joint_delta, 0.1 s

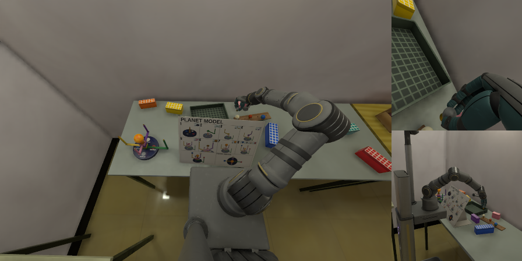R joints 52 46 41 95 1 22 -54, 558 -91 123, 0 0 -100, 89 45 0, 13, tips 12 24 104, 18 49 105, 3 50 105. Torso joints 575. Base. Camera 8 160 752, 52 1 -86, 2 -100 0

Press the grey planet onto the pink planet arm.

R440429504544513491563487t502514497i499491497m501497498
